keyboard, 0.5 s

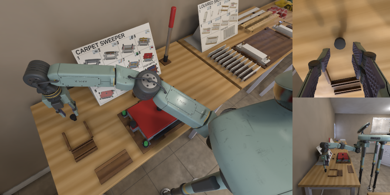R -340 611 341, 1 100 -1, 93 -1 37, 43. Base. Camera 694, 2 82 57, 100 -2 0

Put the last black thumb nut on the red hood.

> a2 f6
